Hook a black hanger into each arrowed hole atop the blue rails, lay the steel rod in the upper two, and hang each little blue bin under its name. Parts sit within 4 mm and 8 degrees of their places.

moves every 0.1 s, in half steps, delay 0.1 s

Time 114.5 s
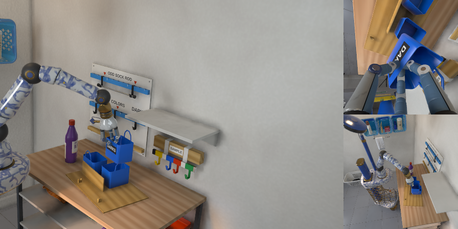C517 R435667646519597517575474561000t500490646i506505646m494504646e344584628

R464518614500484503500
R485520618500484500500
R505520619500486500500
R516518619501488501500
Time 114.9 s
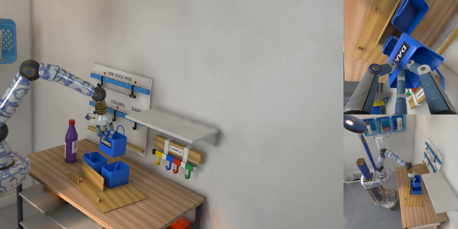C517 R426671670517597518568475569000t500490646i506505646m494504646e342583635

R525518617503490500500
R529516615501492499500
R531516611
R531520603501498499500
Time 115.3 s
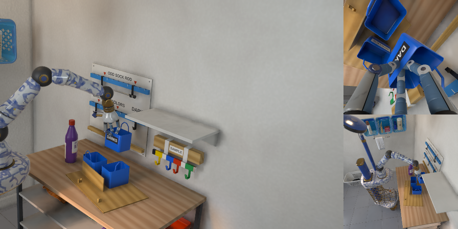C517 R431675695514597519562476575000t500490646i506505646m494504646e352593647

R525532576
R519542546
R512538522
R507528507
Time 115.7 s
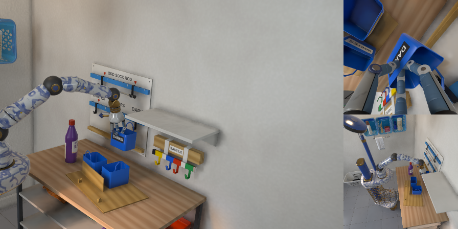C517 R437682712514597519561476575000t500490646i506505646m494504646e360605657

R501514501
hold
hold
R501498499
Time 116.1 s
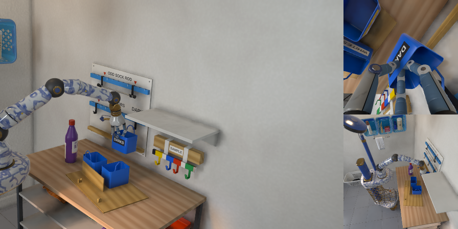C517 R437686713515597520561476575000t500490646i506505646m494504646e361607658

hold
hold
hold
R511500514504498499500
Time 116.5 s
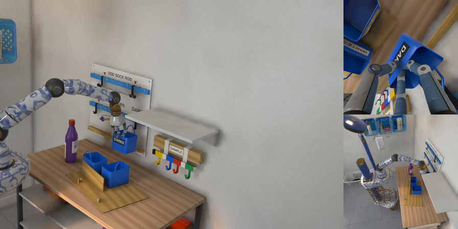C517 R438686713515597520561475575000t500490646i506505646m494504646e361607658

R522502526506496497500
R523508528
R518514522504498499500
R510520513
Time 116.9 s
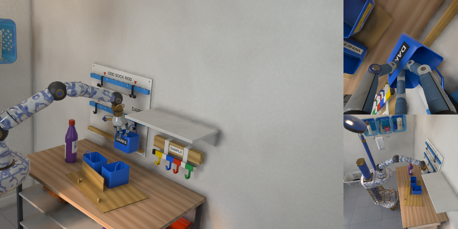C517 R441687717515596522560473576000t500490646i506505646m494504646e364612660

R504524504
R500524500
R500520500
hold
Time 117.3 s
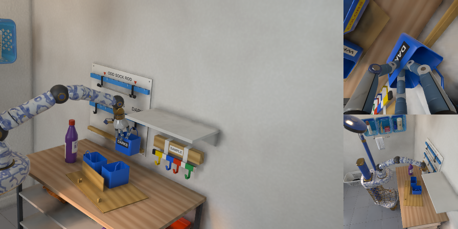C517 R442692719515596523559472576000t500490646i506505646m494504646e366615661

R500502500
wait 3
Rt500510495i488492492m512492492
Rt500499498i500499497m500499497
Rt500487500i513506500m487507500
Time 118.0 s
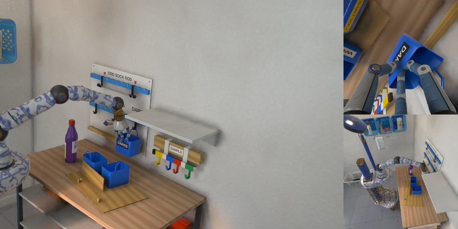C517 R442694719515596524559472575000t500490646i506505646m494504646e366616661

Rt500483501i517509501m483509501
Rt500484501i517509502m483509502
Rt500493500i509505501m490505501
Rt500498500m496502500
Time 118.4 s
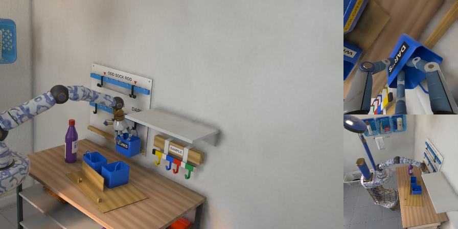C517 R442694719515596524559472575033t500474646i520512646m480512646e366615661

hold
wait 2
R500498500
R500494500
R500482500
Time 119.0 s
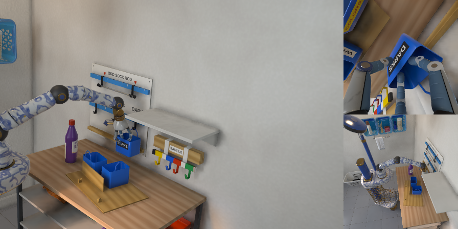C517 R442693719515596524559472575039t500472646i524514646m476514646e366615661

R501466501
R499452499
R493446490
R482450473500508503500
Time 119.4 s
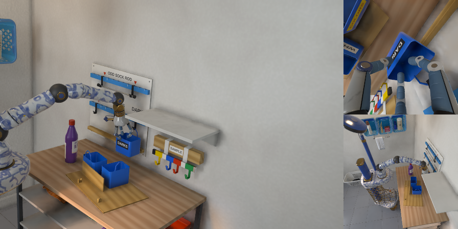C517 R442686719515596524559472575039t500472646i524514646m476514646e365614660

R469460452503520506500
R466482438505538511500
R469506430508556520500
R477526429508566523500
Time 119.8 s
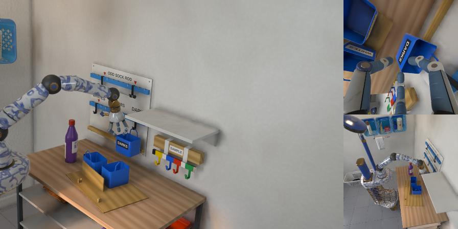C517 R436679708515596523575474560040t500472646i524514646m476514646e359602654

R482534429508568523500
R487538427508568523500
R489540428506568521500
R492540433506568521500
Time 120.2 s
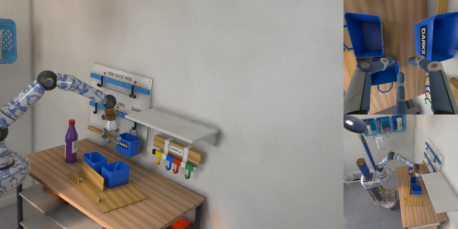C517 R432687693511597523598486513040t500472646i524514646m476514646e355596649

R493538438505568523500
R497538439505568523500
R500538445504568521500
R505532459502564520500
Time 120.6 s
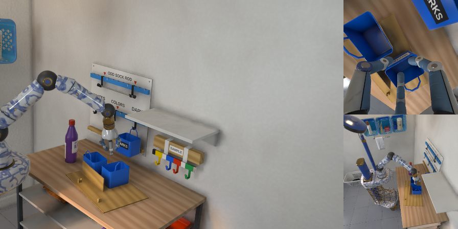C517 R431695679507597523593502462040t500472646i524514646m476514646e356596647

R512524481504560518500
R516518496502550514500
R513510502501536510500
R506506503500520506500
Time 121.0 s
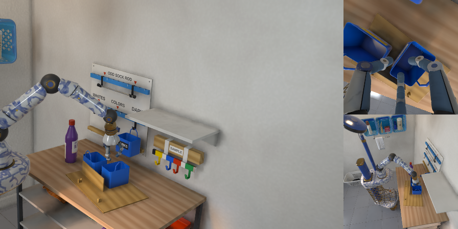C517 R433700675504597522569514429040t500472646i524514646m476514646e360600648

R503502500500508503500
hold
hold
hold
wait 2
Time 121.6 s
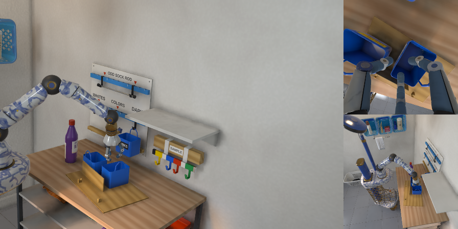C517 R434701675503597522564515425040t500472646i524514646m476514646e361601649

hold
R500518503t500505500i496498500m504498500
R500538503
R500550506t500505500m504498500
R498552504t500505500i496498500m504497500
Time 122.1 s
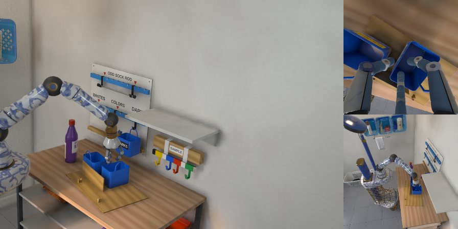C517 R434706676503598522564515425032t500476646i521512646m479512647e362603650

R499542501t500505500i496498500m504497500
R499528501t500505500i496498500m504497500
R499514501t500505500i496497500m504498500
Rt500505500i496497500m504498500
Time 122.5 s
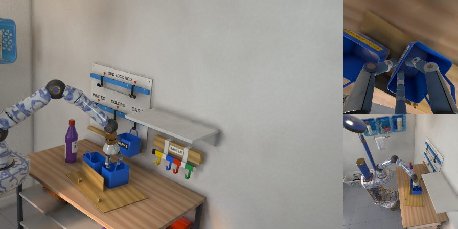C517 R433714676503598522564515425022t500482646i517510646m483509647e365607651

Rt500505500i496497500m504498500
Rt500505500i496498500m504498500
Rt500505500i496498500m505497500
Rt500505500i496498500m505497500
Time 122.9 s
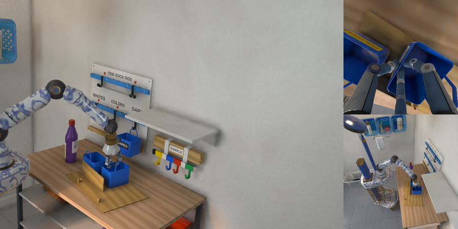C517 R433714677503597522564515425011t500489647i512507647m488507647e365607651

Rt500499500i496498500m505497500
Rt500499500i495497500m506496500
Ri500500499m506496499
Rt500505498i496498498m505497497
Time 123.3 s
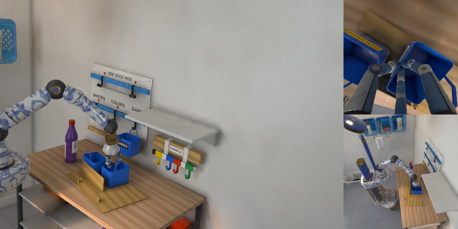C517 R433714676503598522564515425005t500488647i509505647m492505648e365607651

Rt500510495i491494494m510494492
Rt500515492i485491490m515491488
Rm516490488
Rm515490489
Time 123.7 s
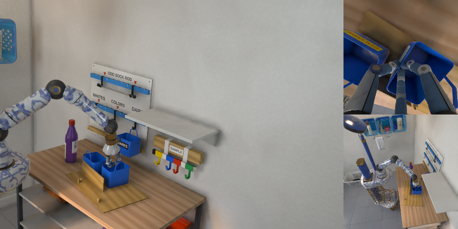C517 R433714677503598522564515425001t500490646i506505645m494505646e365607651

R500498500497498497500m514490490
R499490501486498488500
R496480504475500479500t500513493
R494474505468502472500
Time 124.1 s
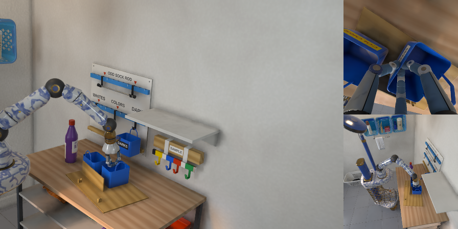C517 R433713676508598515565506424000t500491646i506505645m494505646e363606653

R494468505467500471500
R496450504474500475500
R497434503481500482500t500512494i487490491m515490489
R499418501489500491500
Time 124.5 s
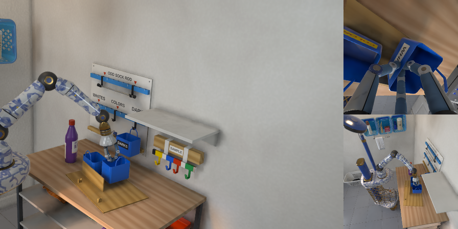C517 R433705677526596495564479426000t500491646i506506645m494505646e350601664

R499410501
R500406500499500499500
R500406500
R494408503499496499500
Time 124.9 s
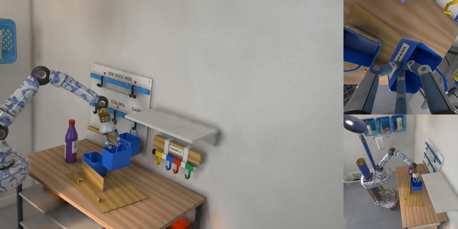C517 R433685677529595493563475427000t500491646i506506645m494505646e342594663

R486412505499490501500
R458428517499468501500
R430448533500448500500
R413468557500442500500
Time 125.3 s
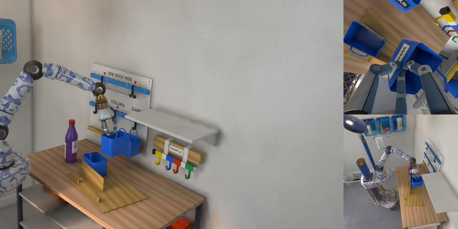C517 R427669680530595497575475439000t500491646i506506645m494505646e335587657

R410482579500444500500
R412492594500448500500
R414492595500452500500
R417494595499452501500i487489490
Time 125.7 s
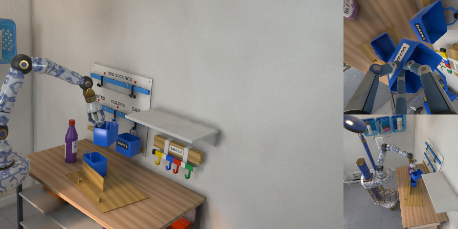C517 R408665698529595510593474473000t500491646i506506645m494505646e324580651

R415496597499452501500
R418496600501454501500
R418496600501454501500
R422498601500452500500
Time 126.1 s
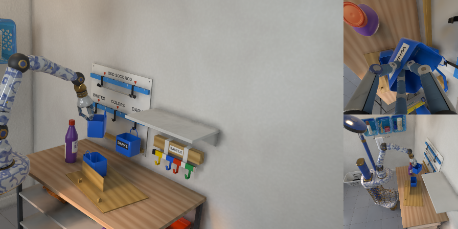C517 R390664719523595518597475507000t500491646i506506645m494505646e320580652

R424500603500452500500
R424502603501454501500
R426504603503452500500
R435508606503446500500e507532557
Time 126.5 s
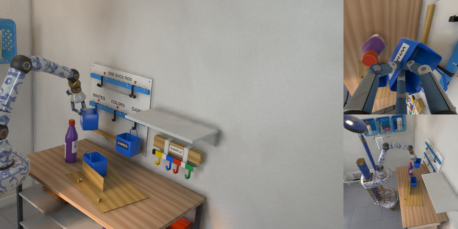C517 R373665742515596525588475540000t500491646i506506645m494505646e320583659

R446516609501442501500e516544567
R466542601501448501500e529556569
R488564583503458500500e538562563
R504574554503474500500i487491491
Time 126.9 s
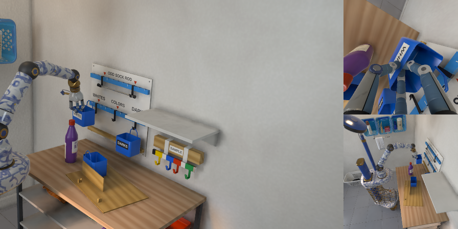C517 R363671764504596529566476571000t500491646i506505645m494505646e323592673

R513572529
R512556513
R510536507
R506516503
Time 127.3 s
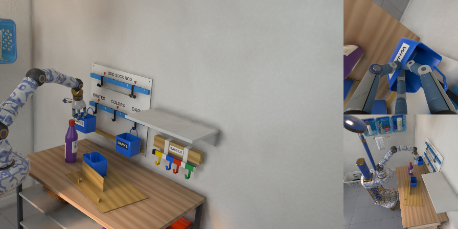C517 R365685770501596530560476576000t500492646i506506645m494505646e329602681

hold
hold
hold
hold
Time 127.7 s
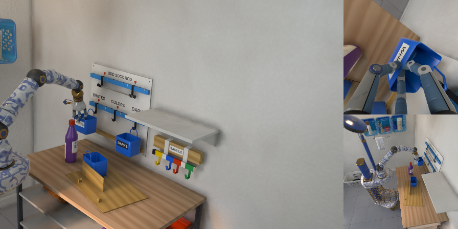C517 R365686771501595530561475576000t500492646i506506645m494505646e329603682

hold
hold
R512500513
R522502526
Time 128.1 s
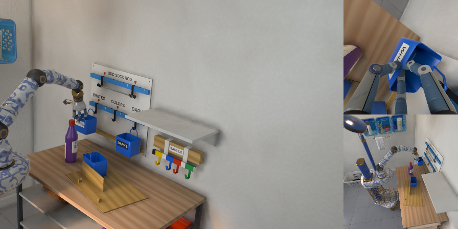C517 R365686771501595530561475576000t500492646i506506645m494505646e329603682

R523508528499502501500
R516514520
R508520512
R503524506
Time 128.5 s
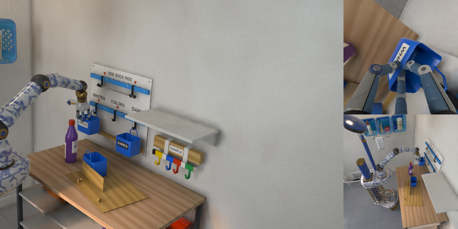C517 R370689776501596529561477575000t500492646i506506645m494505646e333610686

R500522500
R499520499
R500512500
hold
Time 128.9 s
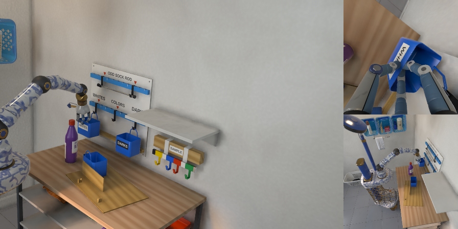C517 R370694776501596529561477575000t500492646i506506645m494505646e333612688

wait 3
Rt500506497i493495496m508495495
Rt500501500i499500500m501500500
Rt500499500i501500500m499500500
Rt500498500i501500500m499500500
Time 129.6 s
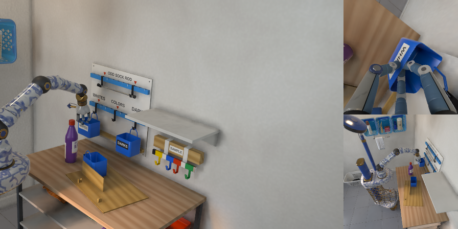C517 R370694776501596529561476575002t500491646i506507646m493506647e333613688

Rt500498499i502500499m498500499
Rt500497499i503501499m498501499
Rt500490500i510504500m491504499
Rt500486501i516507501m486506500
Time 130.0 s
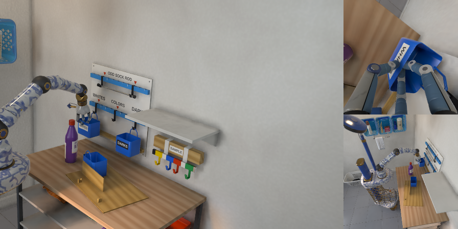C517 R370694776501596529561476575006t500488646i508508645m492507646e333613688

Rt500487501m486506501
Ri508503501
hold
hold
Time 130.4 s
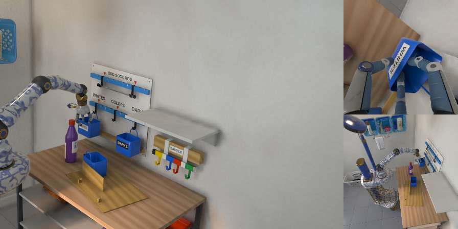C517 R370694776501596529561476575036t500474646i522514646m478513647e333612688

Ri501500500
R500498500
R500496500
R500494500
R500482500
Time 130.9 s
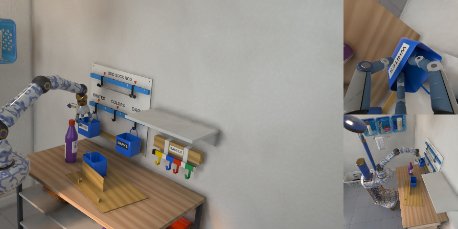C517 R370693776501596529561476575039t500473647i524514647m476514647e333612688

R501464501
R497450494
R489442486
R490448469498512504500
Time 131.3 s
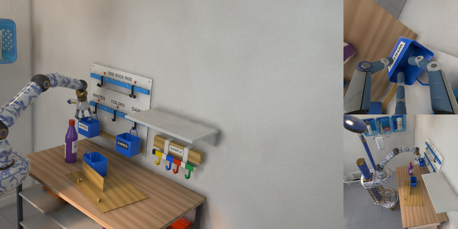C517 R370685776501596529561476575039t500473647i524514647m476514647e333610686

R500468450497532511500
R517488440495552518500
R531506437494566525500
R540516440492572527500
